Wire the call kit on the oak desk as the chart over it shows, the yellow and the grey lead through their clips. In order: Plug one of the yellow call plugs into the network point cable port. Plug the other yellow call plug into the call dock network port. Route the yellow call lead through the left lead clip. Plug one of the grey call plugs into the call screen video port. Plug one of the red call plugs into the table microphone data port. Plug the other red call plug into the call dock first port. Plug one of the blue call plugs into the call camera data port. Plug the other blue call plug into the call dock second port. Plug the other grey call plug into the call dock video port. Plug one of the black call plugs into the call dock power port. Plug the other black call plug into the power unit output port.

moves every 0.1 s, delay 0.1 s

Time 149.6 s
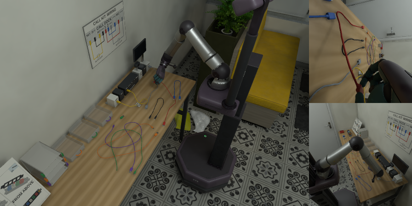C546 R506805599435575491508495400005t517533607i518559608m506545563r490543556l478542551e559690595

R499498567500525500500e516509521
R496499566500525501500
R491503564500525501500
R481510554500524501500t500506497i502492496
R472516543501522500500t500507496i502491495
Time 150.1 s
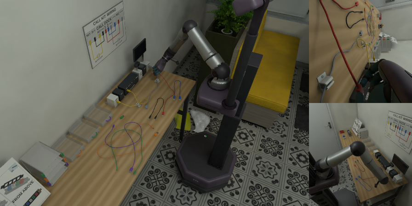C546 R504806626436575513475495403005t517533607i518559608m506545563r490543556l478542551e564695602

R468520530501518500500t500509496i502490495
R469519521501514500500t501510495i502489494
R474517514t501511494i502488493
R481513509500505501500
R488508505
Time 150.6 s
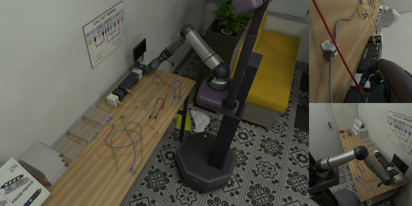C546 R492813638440576526455495411004t517533606i520559608m506545563r490543556l478542551e560704604

Rt501508496i501491495
R498501500t501504498i500494497
R500500499501500500500
hold
hold
